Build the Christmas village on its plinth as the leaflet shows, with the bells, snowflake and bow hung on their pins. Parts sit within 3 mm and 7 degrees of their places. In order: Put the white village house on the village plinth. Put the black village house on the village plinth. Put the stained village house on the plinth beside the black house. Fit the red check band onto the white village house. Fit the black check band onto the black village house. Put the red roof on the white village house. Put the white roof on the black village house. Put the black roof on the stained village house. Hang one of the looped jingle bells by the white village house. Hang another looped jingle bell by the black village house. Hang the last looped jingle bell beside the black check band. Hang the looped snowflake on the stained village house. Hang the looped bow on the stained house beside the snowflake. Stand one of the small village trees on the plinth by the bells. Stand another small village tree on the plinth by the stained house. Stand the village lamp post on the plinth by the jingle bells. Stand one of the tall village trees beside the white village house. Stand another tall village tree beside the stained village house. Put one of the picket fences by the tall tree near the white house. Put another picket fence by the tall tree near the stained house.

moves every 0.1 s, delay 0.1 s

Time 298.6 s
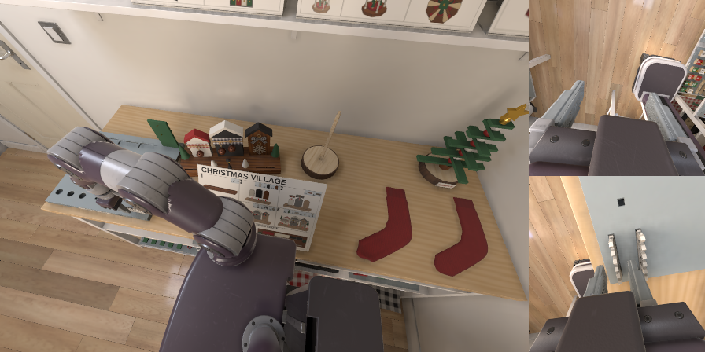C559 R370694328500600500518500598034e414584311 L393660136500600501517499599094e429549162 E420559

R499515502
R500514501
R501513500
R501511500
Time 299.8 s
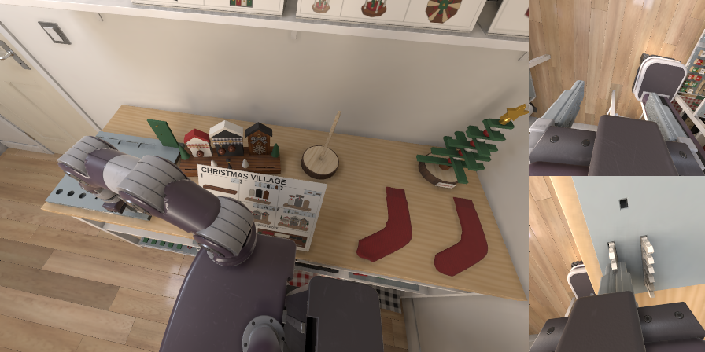C559 R370702328501600500517500599005e411591312 L393660136500600501517499599094e429549163 E420559

hold
hold
R500491502501500501500
R502482502
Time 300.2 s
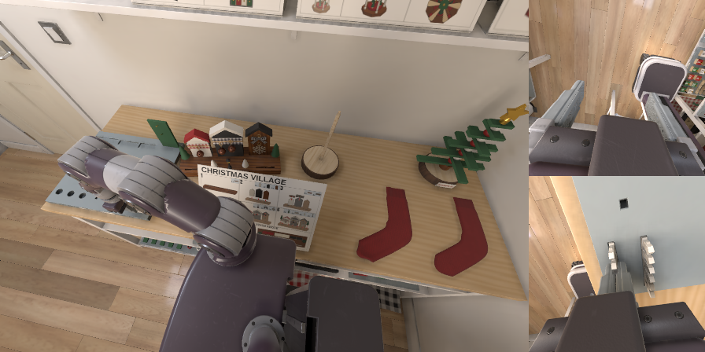C559 R370702328501600499517500599005e411591312 L393660136500600501517499599094e429549162 E420559

R509480502
R520484500500499499500
R532486500500497499500
R542487503500496498500
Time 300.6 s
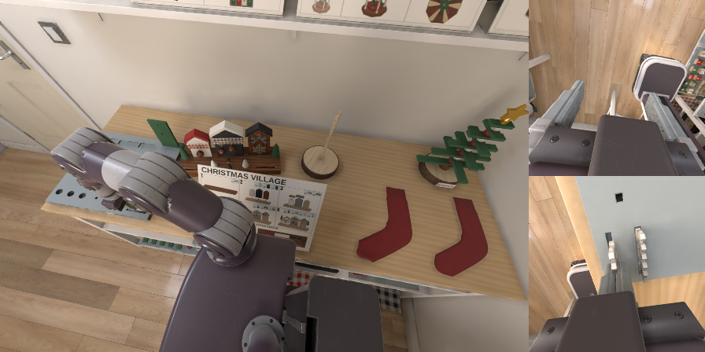C559 R373696329499600500516500599005e414584311 L393660136500600501517499599094e429549162 E420559

R548488512500496497500
R549490522499496497500
R546494532499495497500
R541498540500495497500
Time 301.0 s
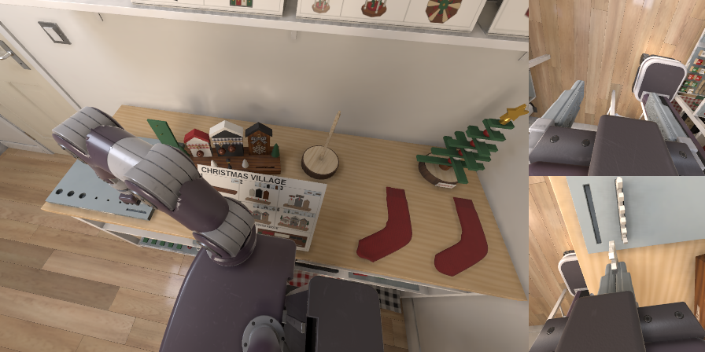C559 R391691333502600500510500599005e423574316 L393660136500600501517499599094e429549162 E420559

R536501546501496497500
R532502548501496497500
R531502549501496498500
R530502549501496498500
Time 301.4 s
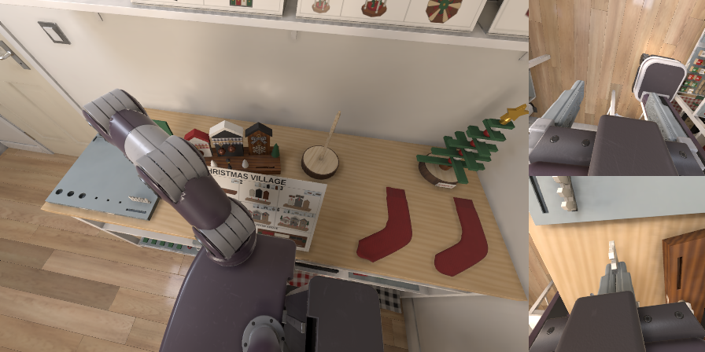C559 R406691351505600499504500600005e431574327 L393660136500600501517499599094e428549162 E420559

R530502548501496498500
R528502545501496498500
R523503537501497498500
R516504527501498498500
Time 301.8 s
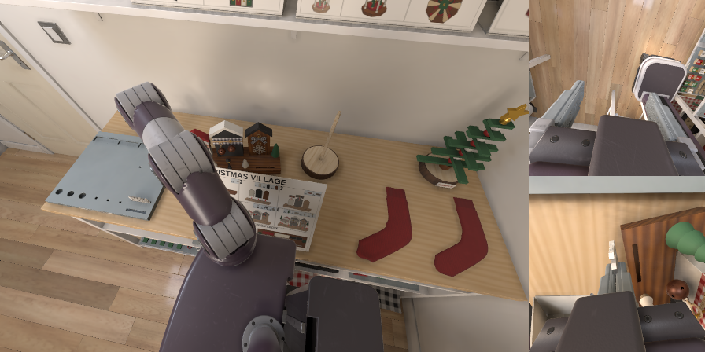C559 R417692370507600500498500600005e438578337 L393660136500600501517499599094e428549162 E420559

R509503515
hold
R501499501
hold
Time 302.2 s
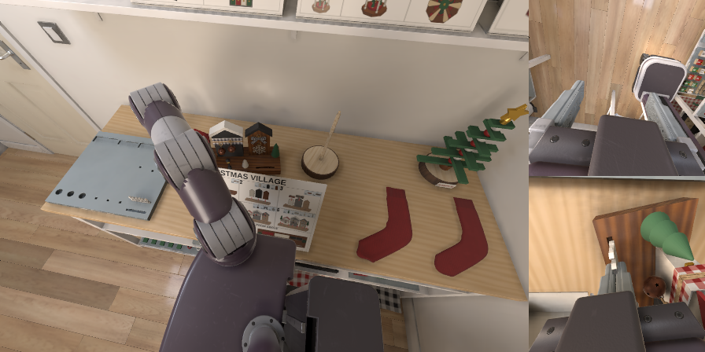C559 R421694377508600500496500600005e441581341 L393660136500600501517499599094e428549162 E420559

hold
hold
R501500499
R501502499
R501504498501500500500
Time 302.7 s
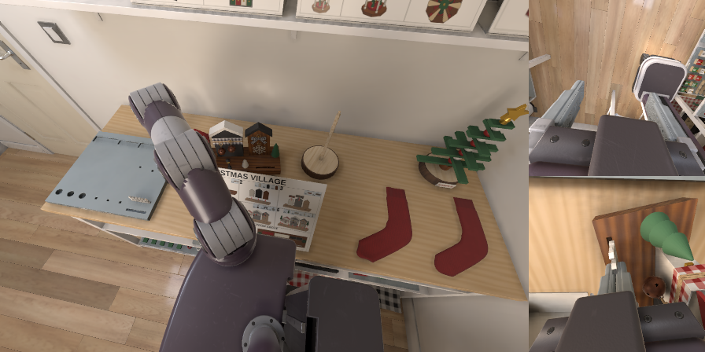C559 R421694377508600501496500600005e441581341 L393660136500600501517499599094e428549162 E420559

R501504498
R501504498
R501504499
R500504500
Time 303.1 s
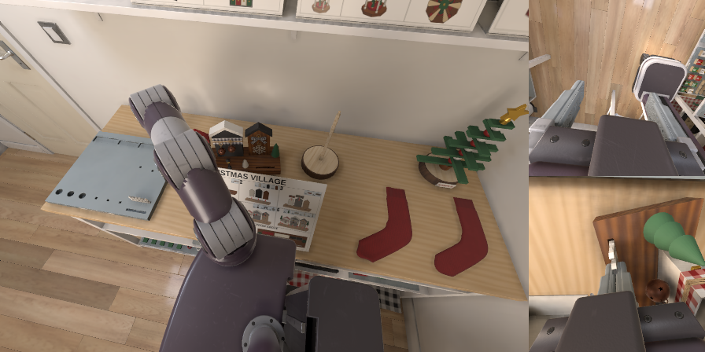C559 R421696377509600501496499600005e440583341 L393660136500600501517499599094e428549162 E420559

R498503500
R498504500500500501500
R499504500501500503500
R500504500501500506500
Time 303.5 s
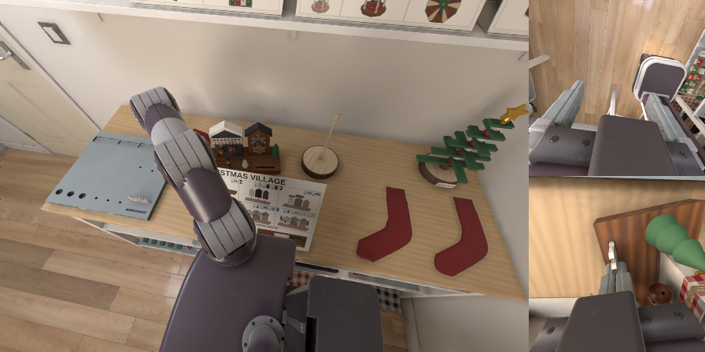C559 R421698377508600501496499600005e439584342 L393660136500600501517499599094e428549162 E420559

R500504501500500506500
R501504501500500504500
R501504501500500503500
hold
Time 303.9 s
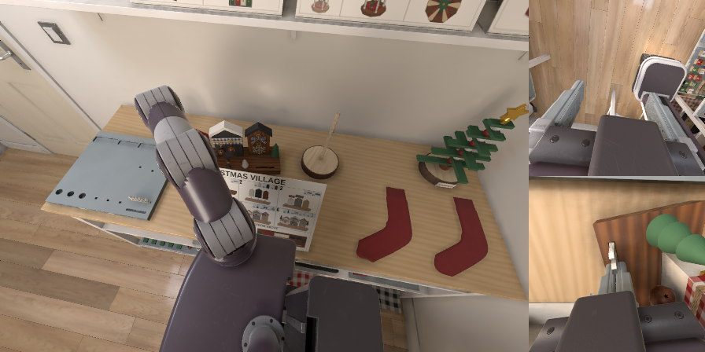C559 R421699377501600501496499600005e442584343 L393660136500600501517499599094e428549162 E420559

hold
hold
R500500500
hold
hold
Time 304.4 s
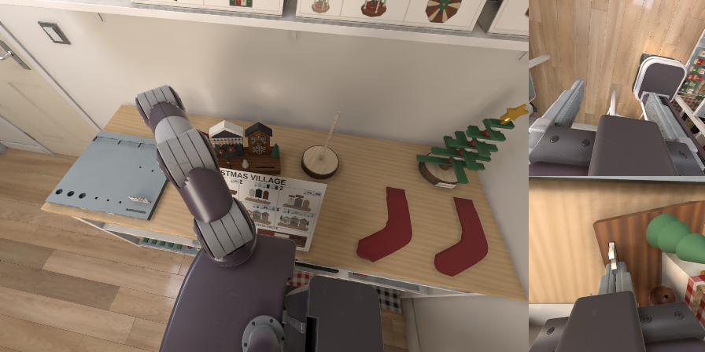C559 R421699377500600501496499600005e442584343 L393660136500600501517499599094e428549162 E420559

hold
R501499500
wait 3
R501499500500500500510
hold
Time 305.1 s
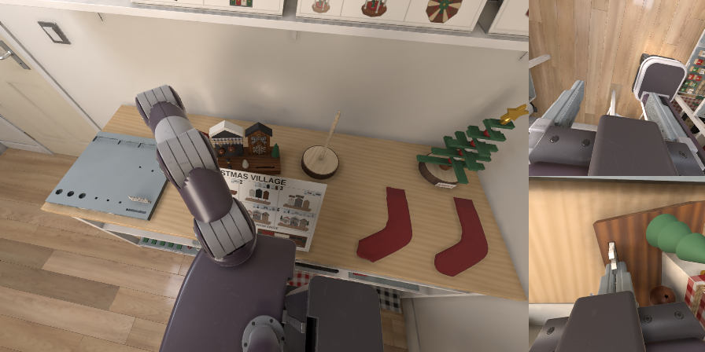C559 R421699377500600501496499600005e442583343 L393660136500600501517499599094e428549162 E420559

hold
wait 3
R501499499
R501499498
hold
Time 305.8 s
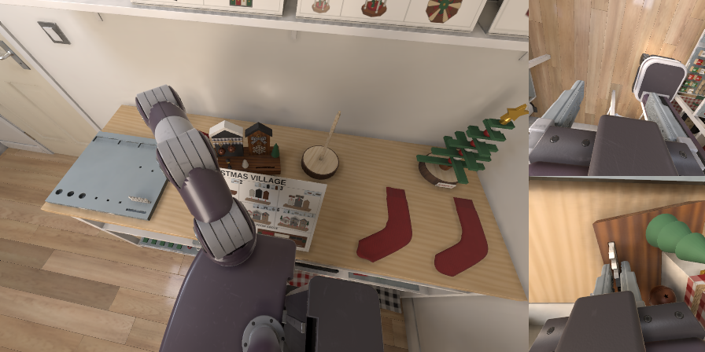C559 R421699376500600501496499600015e442583343 L393660136500600501517499599094e428549162 E420559

hold
R501498500
R501493500
R501486500
R500480500
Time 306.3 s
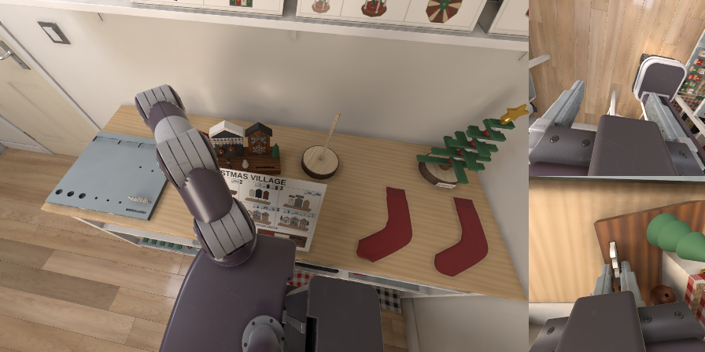C559 R422698376500600501496499600015e443583342 L393660136500600501517499599094e428549162 E420559

R499478499
R493483494500501501500
R484490488500502501500
R475497480500503500500
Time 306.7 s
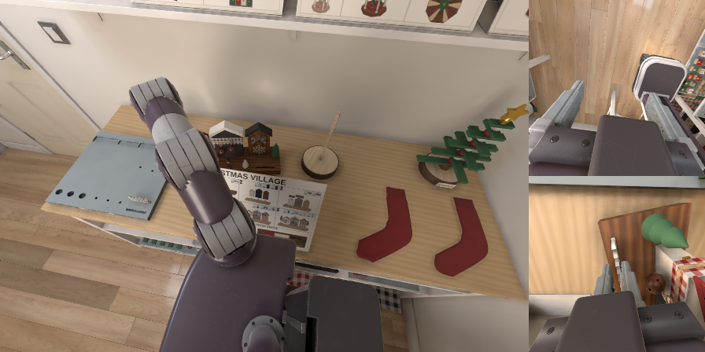C559 R420691376499600501496499600015e443577340 L393660136500600501517499599094e428549162 E420559

R467501474500504500519
R462503470499505500500
R460503469499505500500
R459502468499505501500
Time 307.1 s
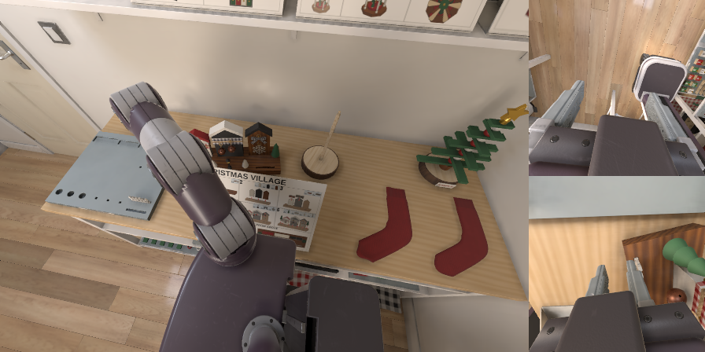C559 R407691366500600501502499600034e435577334 L393660136500600501517499599094e428549162 E420559

R459502468499505501500
R459502468499505501500
R459503468500505501500
R460503469500505501500
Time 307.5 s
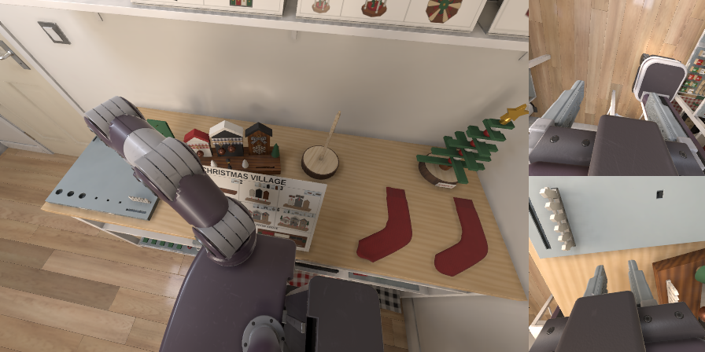C559 R390692353500600501509499600034e425580326 L393660136500600501517499599094e429549162 E420559

R463502472499504501500
R470501477499504501500
R478501484
R489501491
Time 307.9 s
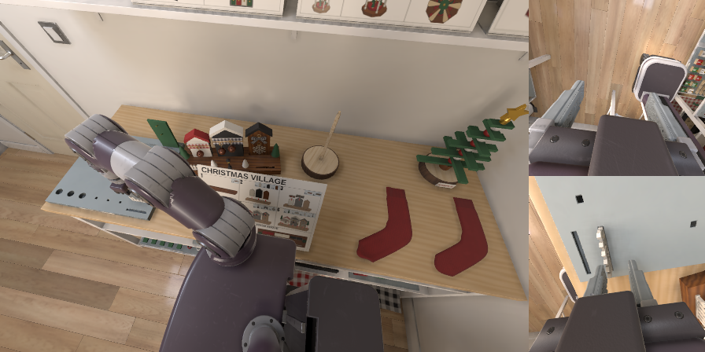C559 R375693341500600501516499599034e417584318 L393660136500600501517499599094e429549162 E420559

hold
hold
hold
hold
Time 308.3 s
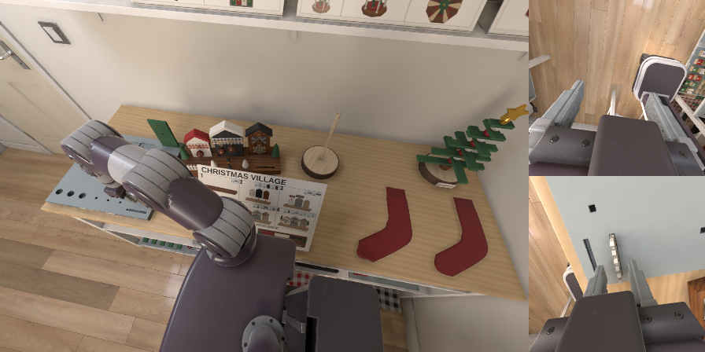C559 R372694339500600501517499599034e415585317 L393660136500600501517499599094e429549162 E420559

hold
R500499501
hold
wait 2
R500506500
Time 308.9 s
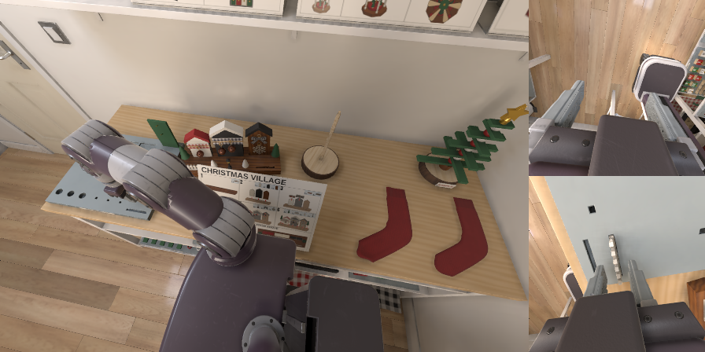C559 R372694339500600500517500599034e416585317 L393660136500600501517499599094e429549162 E420559

R499512499499500500500
R499515499
R500514500
R501513500
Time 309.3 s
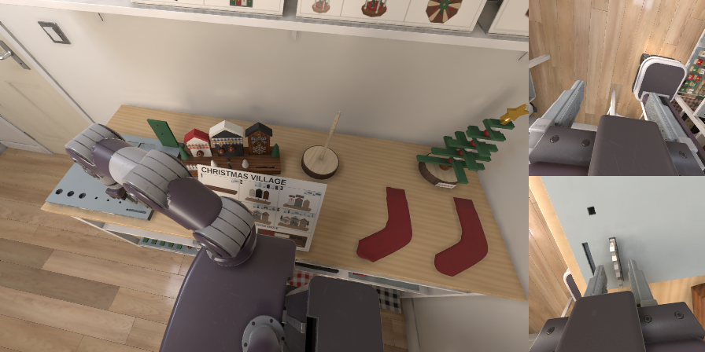C559 R371698339500600500517500599034e414589317 L393660136500600501517499599094e429549162 E420559

R501511500
R501507500
hold
hold
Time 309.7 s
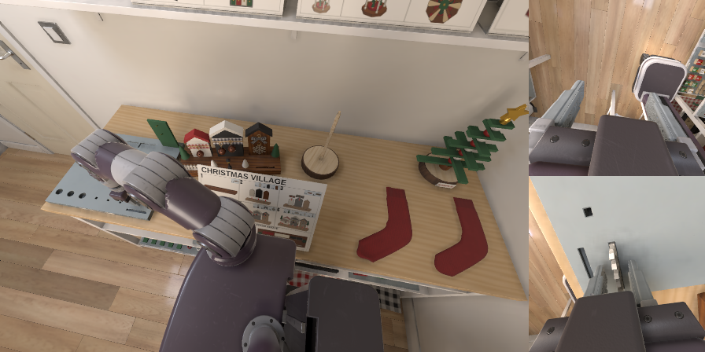C559 R372703339500600500517500599034e414593318 L393660136500600501517499599094e429549162 E420559

R501499500500500500466
hold
R501499500
hold
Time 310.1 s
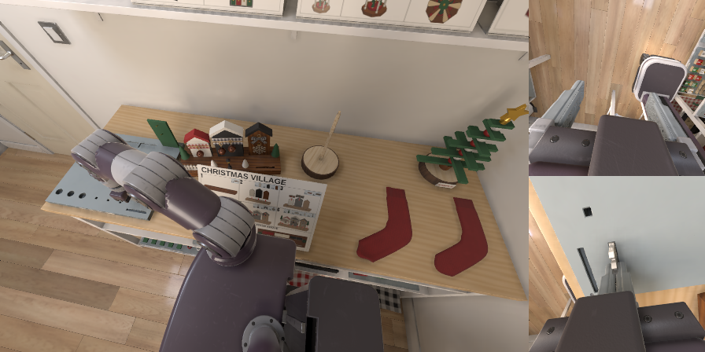C559 R372702339500600500517500599006e413593318 L393660136500600501517499599094e429549162 E420559

hold
hold
R500491500
R501482500
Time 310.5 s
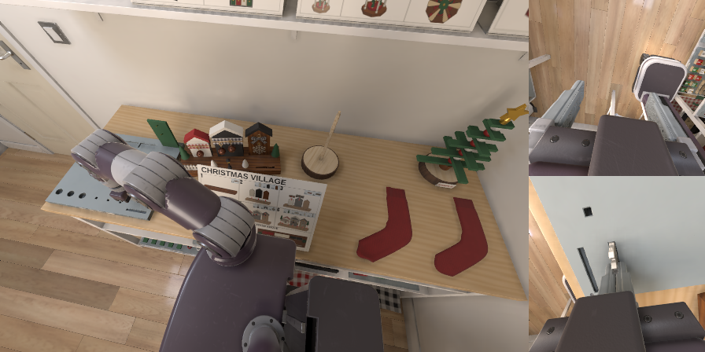C559 R372702339500600500517500599005e413593318 L393660136500600501517499599094e429549162 E420559

R509478503
R519479506501499500500
R529477509501498501500
R538473512500497501500
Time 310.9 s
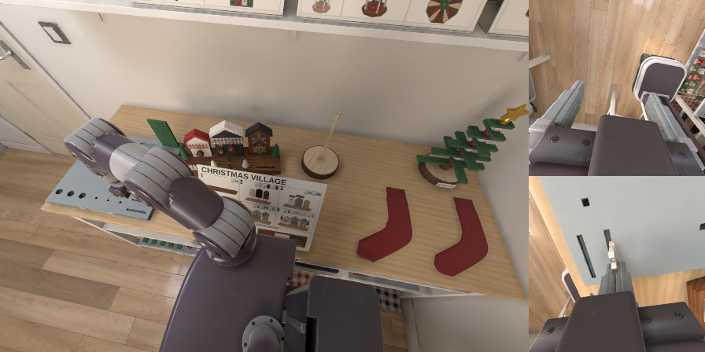C559 R376694341499600501516499599005e417585318 L393660136500600501517499599094e429549162 E420559

R543471514500497500500
R545470515500497500500
R546470514500497500500
R546469514500497500500
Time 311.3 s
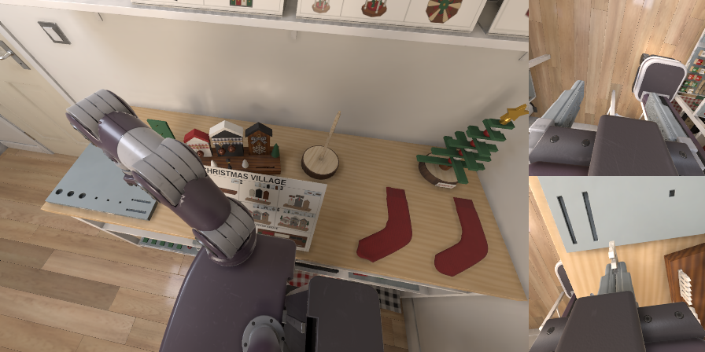C559 R393682346497600501511500599005e428570320 L393660136500600501517499599094e429549162 E420559

R546469514500497500500
R546470514500497500500
R546470514500497500500
R547471515500497500500
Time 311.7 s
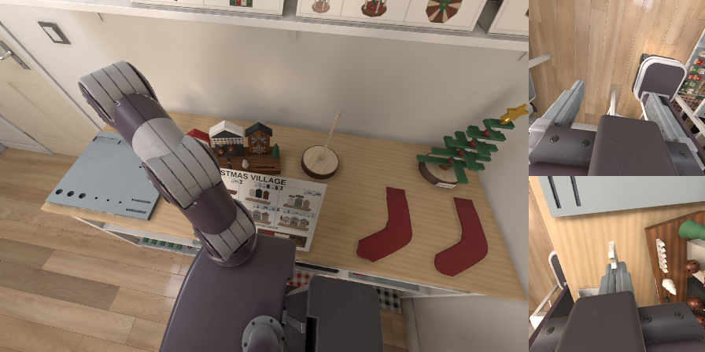C559 R411670352495600501507500600005e442558321 L393660136500600501517499599094e428549162 E420559

R549474515500497500500
R550478515500497500500
R552486515500497500500
R554494516
